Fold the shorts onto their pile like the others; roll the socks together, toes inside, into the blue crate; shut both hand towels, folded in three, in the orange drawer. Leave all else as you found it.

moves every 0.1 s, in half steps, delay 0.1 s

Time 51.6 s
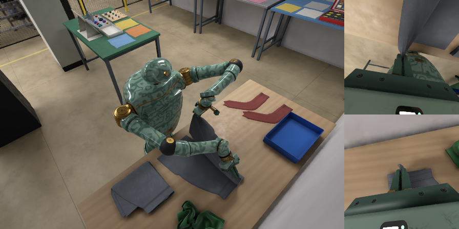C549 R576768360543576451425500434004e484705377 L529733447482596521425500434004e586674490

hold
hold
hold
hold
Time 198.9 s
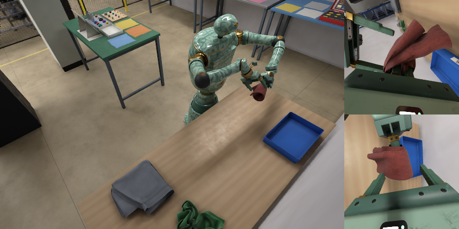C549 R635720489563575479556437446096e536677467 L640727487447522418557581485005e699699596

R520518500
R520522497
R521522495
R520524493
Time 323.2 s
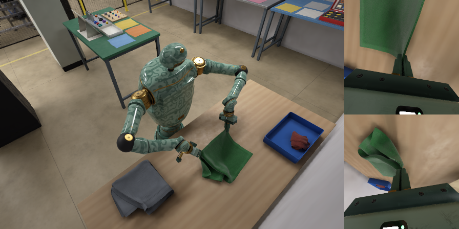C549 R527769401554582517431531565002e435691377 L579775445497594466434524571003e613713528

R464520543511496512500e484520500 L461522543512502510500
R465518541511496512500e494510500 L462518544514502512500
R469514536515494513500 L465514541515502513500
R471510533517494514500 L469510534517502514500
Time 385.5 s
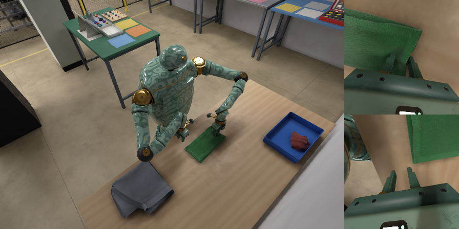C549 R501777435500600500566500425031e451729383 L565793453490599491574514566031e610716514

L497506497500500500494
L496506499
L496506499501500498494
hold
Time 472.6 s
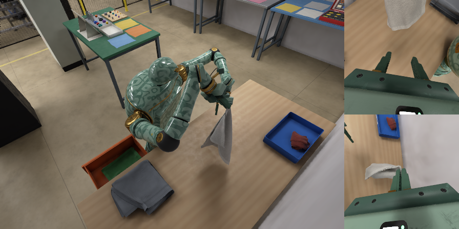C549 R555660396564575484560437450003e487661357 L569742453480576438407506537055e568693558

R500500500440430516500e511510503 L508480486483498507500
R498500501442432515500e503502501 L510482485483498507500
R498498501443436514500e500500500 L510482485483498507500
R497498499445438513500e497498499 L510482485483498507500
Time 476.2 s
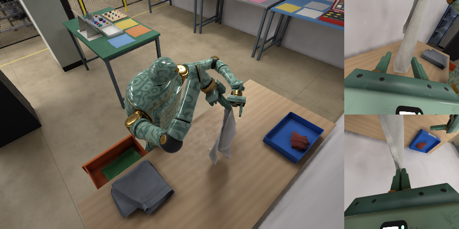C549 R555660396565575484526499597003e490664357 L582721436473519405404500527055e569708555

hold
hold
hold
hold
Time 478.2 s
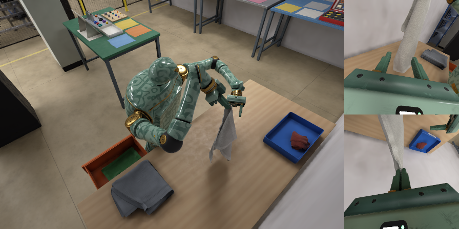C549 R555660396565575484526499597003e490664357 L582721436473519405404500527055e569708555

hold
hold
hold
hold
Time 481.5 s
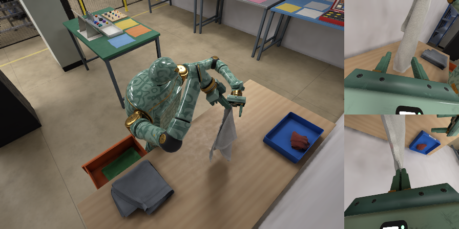C549 R555660396565575484520504598003e490663357 L582721436473519405404500527055e569708555

R498498501480476505500e495496499
R498498501478474506500
R498498501478472506500
R500498500476472507500e504506500
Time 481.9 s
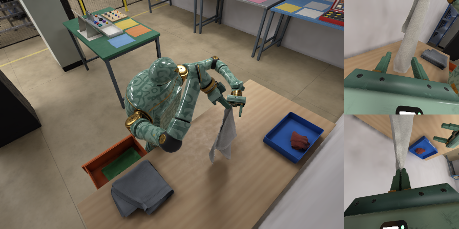C549 R555660396564575484503519598003e490663357 L582721436473519405404500527055e570709555

R498500501475472505500e496498498
R498500501476474507500
R497498499480476505500
R500498500481478504500
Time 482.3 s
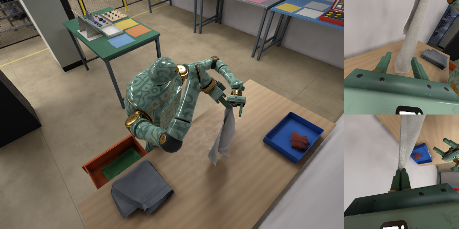C549 R555660396564575484482535592003e490663357 L582721436473519405404500527055e570709555

R500500500486482504500e496498498
R498498501489486504500
R497498502492492502500
R498500501494494501500e495496499
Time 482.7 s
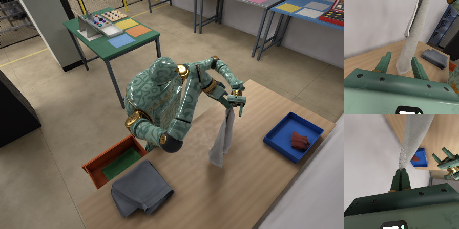C549 R555660396564575484469544584003e490663357 L582721436473519405404500527055e569708555

hold
hold
hold
hold
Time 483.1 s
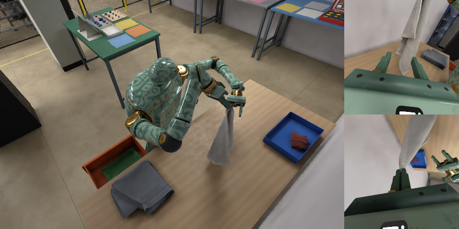C549 R555660396564575484467546582003e489663357 L582721436473519405404500527055e570709555

hold
hold
hold
hold
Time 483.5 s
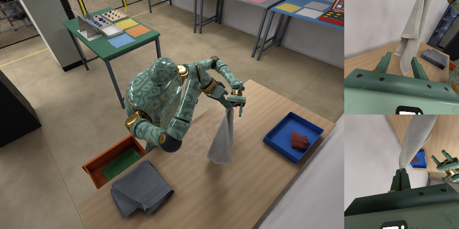C549 R555660396564575484467546582003e489663357 L582721436473519405404500527055e570709555

hold
hold
hold
hold
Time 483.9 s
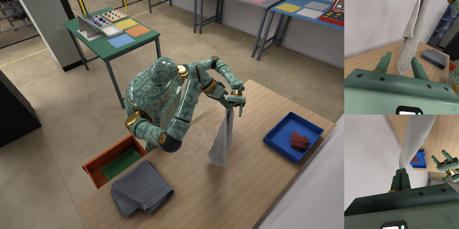C549 R555660396564575484467546582003e489663357 L582721436473519405404500527055e570709555

hold
hold
hold
hold
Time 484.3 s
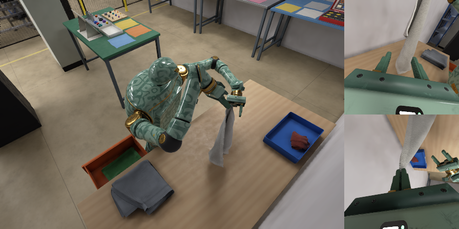C549 R555660396564575484467546582003e489663357 L582721436473519405404500527055e570709555

hold
hold
hold
hold
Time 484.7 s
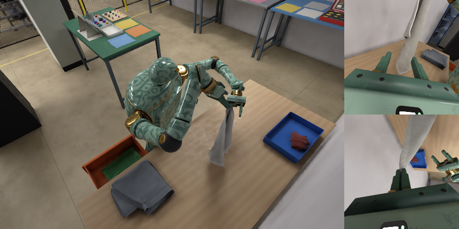C549 R555660396564575484467546582003e489663357 L582721436473519405404500527055e570709555

hold
hold
hold
hold
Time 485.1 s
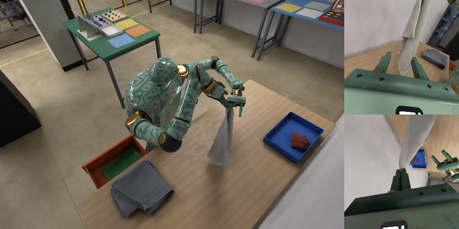C549 R555660396564575484467546582003e489663357 L582721436473519405404500527055e570709555

hold
hold
hold
hold
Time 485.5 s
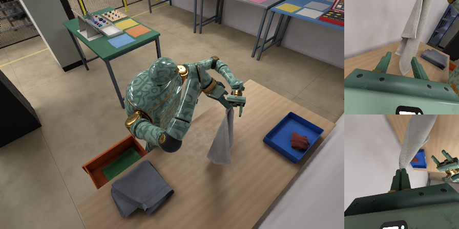C549 R555660396564575484467546582003e489663357 L582721436473519405404500527055e570709555

hold
hold
hold
hold
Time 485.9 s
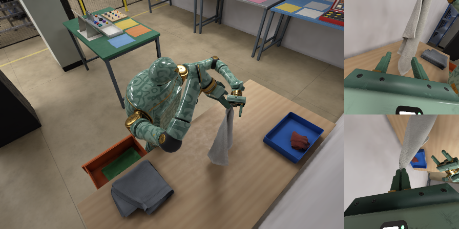C549 R555660396564575484467546582003e489663357 L582721436473519405404500527055e570709555

hold
hold
hold
hold
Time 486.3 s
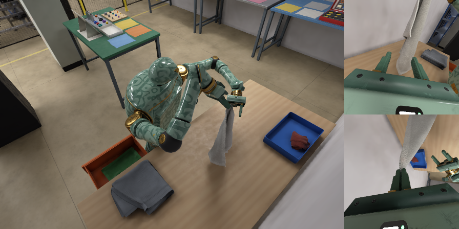C549 R555660396564575484467546582003e489663357 L582721436473519405404500527055e570709555

hold
hold
hold
L496496493
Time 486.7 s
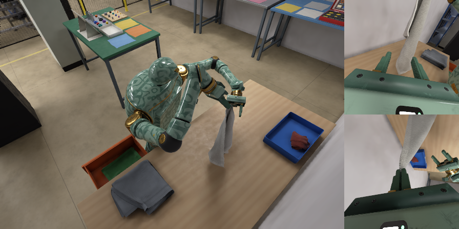C549 R555660396564575484467546582003e489663357 L582721436473519405404500527055e570709555

L492494486500500500496
L489490476502498499500e509504483
L488488470502498499492e510510481
L485486462500498500500e513508474
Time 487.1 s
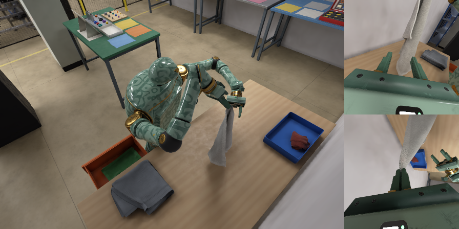C549 R555660396564575484467546582003e489663357 L581720433474519405404500527051e571709553

L485484458500498500495e516504468
L481484455502496499500
L481482455502496499495
L482482457
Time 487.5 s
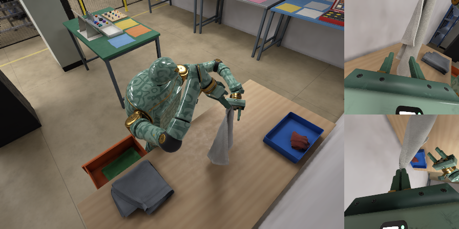C549 R555660396564575484467546582003e489663357 L578717424476520405403500525042e574709546

L483484459500498500497
L485486462
L486488467502498499500
L490490474
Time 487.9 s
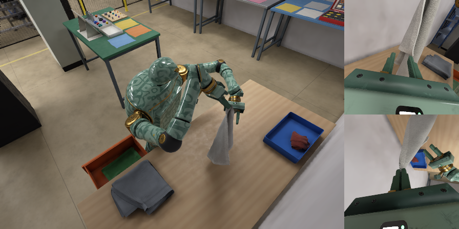C549 R555660396564575484467546582003e489663357 L574714415477520405403500524034e577706539

L493492483500498500500
L496496493
hold
hold
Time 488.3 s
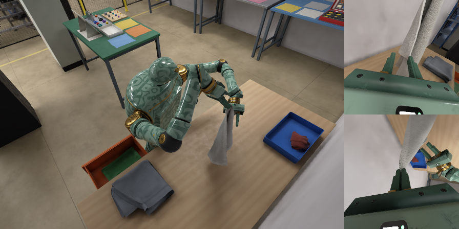C549 R555660396564575484467546582003e489663357 L573713410478521405403500523034e579703535

hold
hold
hold
hold
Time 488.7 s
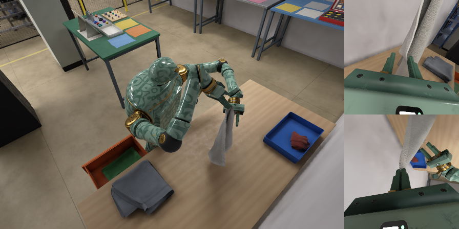C549 R555660396564575484467546582003e489663357 L573712410478521405403500523034e579703535

hold
L497500502500500500497
hold
L494498501500500500497
L493498500500500500492
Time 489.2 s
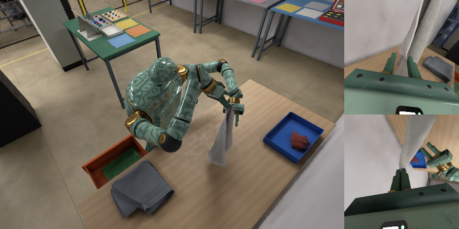C549 R555660396564575484467546582003e489663357 L573713411478521405403500522031e579703535

L491500496
L490502494
L490502490
L490502487
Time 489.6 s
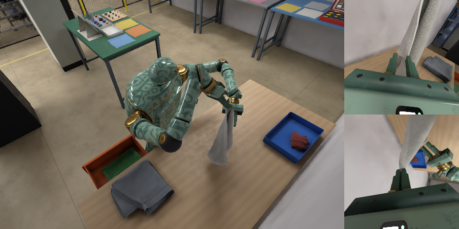C549 R555660396564575484467546582003e489663357 L571713410478521405403500522023e579702535

L491502480
L492504474
L494506473
L495506475
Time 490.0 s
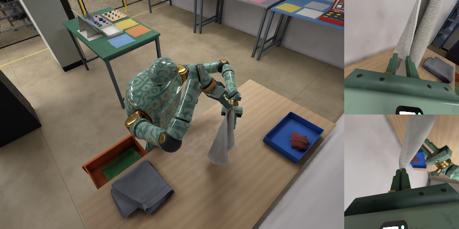C549 R555660396564575484467546582003e489663357 L569713406478521405403500523023e580701531

L495504480
L498502485e503488485
L499500491e502488487
Le501496497
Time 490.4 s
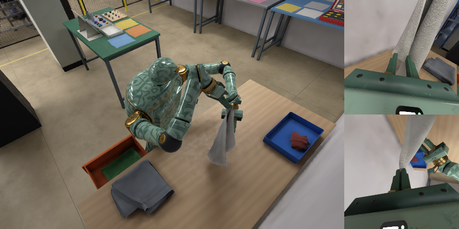C549 R555660396564575484467546582003e489663357 L569715401478521405403499523023e581700526

hold
hold
hold
hold
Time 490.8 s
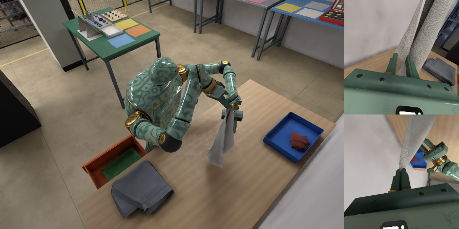C549 R555660396564575484467546582003e489663357 L569715401478521405403500522023e581699525

hold
hold
hold
hold
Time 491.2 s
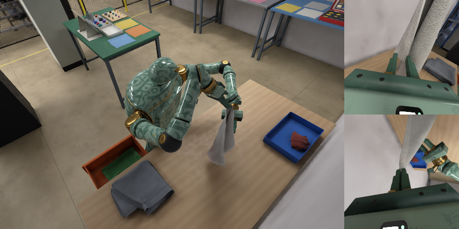C549 R555660396564575484467546582003e489663357 L569715401478521405403500522023e581699525

hold
hold
hold
hold
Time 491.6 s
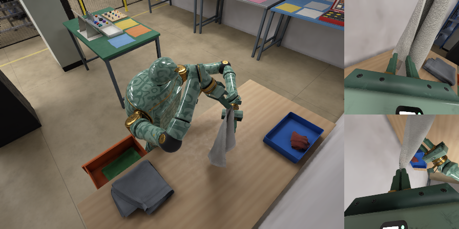C549 R555660396564575484467546582003e489663357 L569715401478521405403500522023e581699525

hold
hold
hold
hold
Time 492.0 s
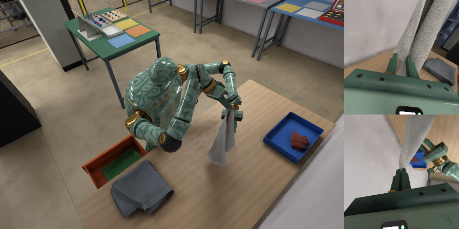C549 R555660396564575484467546582003e489663357 L569715401478521405403500522023e581699525

hold
hold
hold
hold
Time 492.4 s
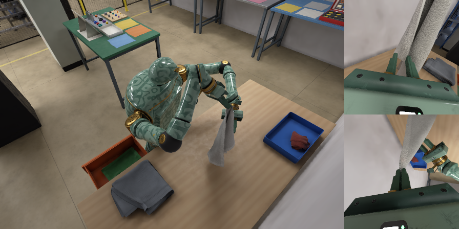C549 R555660396564575484467546582003e489663357 L569715401478521405403500522023e581699525

hold
hold
hold
L498498504
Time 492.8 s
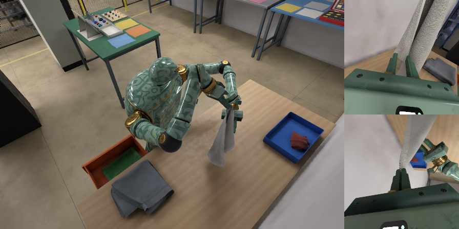C549 R555660396564575484467546582003e489663357 L569715401478521405403500522023e581699525

L498498508500500500505
L501496513
R498498501 L500496516500500500504
L499494519
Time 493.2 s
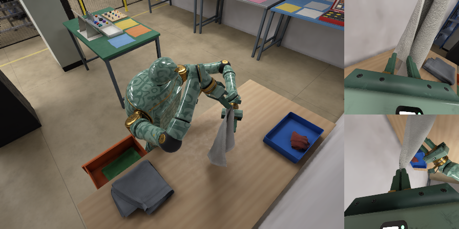C549 R555660396564575484467546582003e489663357 L569714402478521405403500522028e581699527

L500494521500500500504
L501494522
L501494522500500500503
L500496521
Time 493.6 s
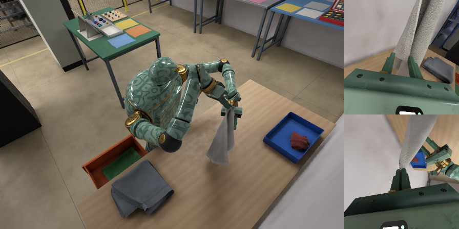C549 R555660396564575484467546582003e489663357 L569713406478521405403500522036e580700531

L498496517
L501496513
L501496509
hold
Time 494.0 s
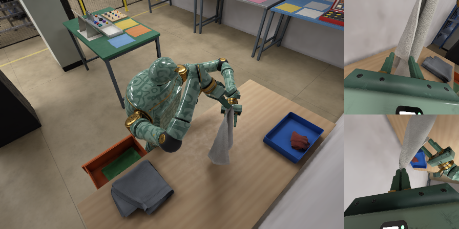C549 R555660396564575484467546582003e489663357 L569713410478521405403500522039e579700535

hold
hold
hold
hold
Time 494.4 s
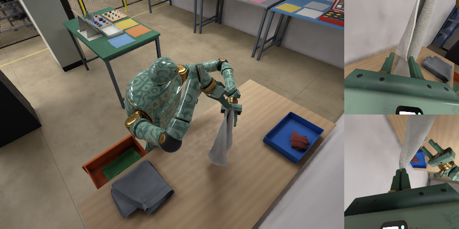C549 R555660396564575484467546582003e489663357 L569713411478521405403499522039e579700536

hold
hold
hold
hold
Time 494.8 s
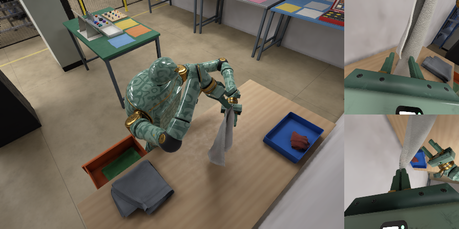C549 R555660396564575484467546582003e489663357 L569713411478521405403499522039e579700536

hold
hold
hold
hold
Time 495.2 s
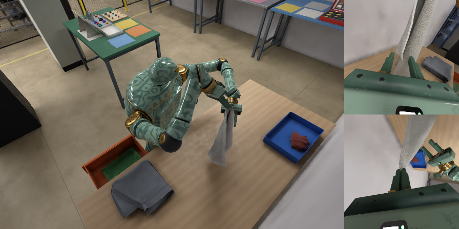C549 R555660396564575484467546582003e489663357 L569713411478521405403499522039e579700536

hold
hold
hold
hold
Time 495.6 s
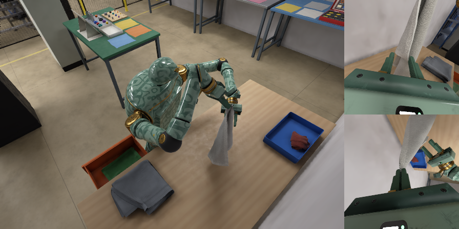C549 R555660396564575484467546582003e489663357 L569713411478521405403499522039e579700536

hold
hold
hold
hold
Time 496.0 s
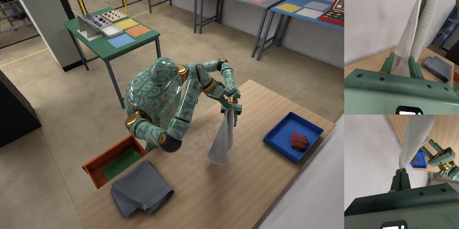C549 R555660396564575484467546582003e489663357 L569713411478521405403499522039e579700536

hold
hold
hold
hold
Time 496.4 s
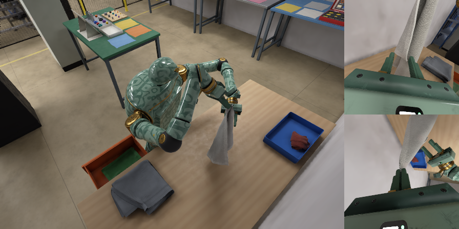C549 R555660396564575484467546582003e489663357 L569713411478521405403499522039e579700536

hold
hold
hold
hold
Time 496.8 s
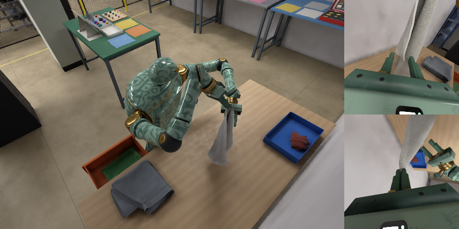C549 R555660396564575484467546582003e489663357 L569713411478521405403499522039e579700536

hold
hold
hold
L492500493499500498493
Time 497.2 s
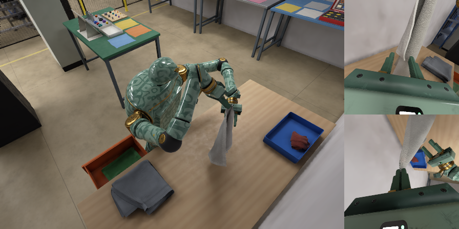C549 R555660396564575484467546582003e489663357 L569713411478521405403499522039e579700536

L484502484499500498487
L483504475500500500500
L488506470500500500483
L494506473
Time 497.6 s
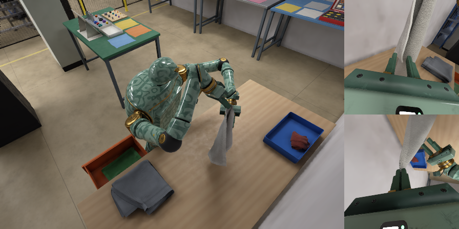C549 R555660396564575484467546582003e489663357 L567713407478521405403500522026e580699532

L497504479500500500495
hold
L498500497
hold
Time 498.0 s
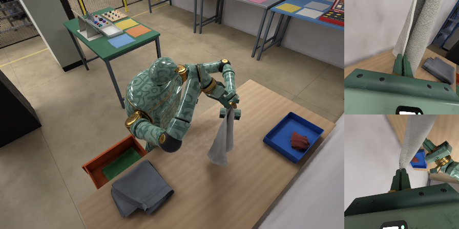C549 R555660396564575484467546582003e489663357 L566714403478521405403500523003e581698528

hold
hold
hold
hold
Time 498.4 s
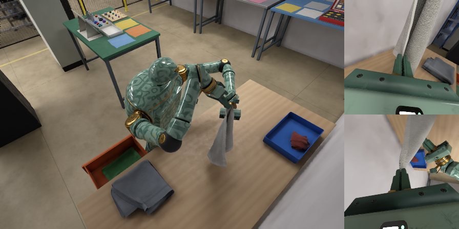C549 R555660396564575484467546582003e489663357 L566714403478521405403500522003e581698527

hold
hold
hold
hold
hold
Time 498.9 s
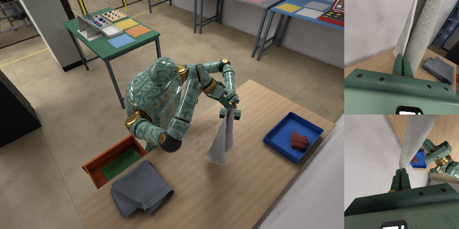C549 R555660396564575484467546582003e489663357 L566714403478521405403500522003e581698527

hold
hold
hold
hold
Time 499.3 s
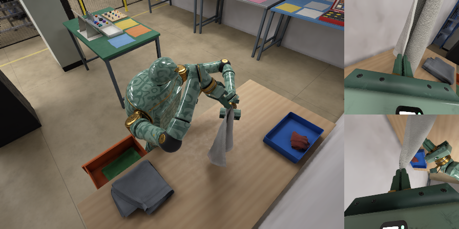C549 R555660396564575484467546582003e489663357 L566714403478521405403500522003e581698527

hold
hold
hold
hold
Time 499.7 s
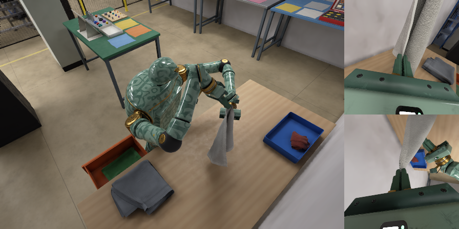C549 R555660396564575484467546582003e489663357 L566714403478521405403500522003e581698527

hold
R499500498498498501500 L502498503503500498500
R501502497498496501500 L507496508507500496500
R501504495 L511494515510500494500
R502506492498494501500 L514492520511500491500
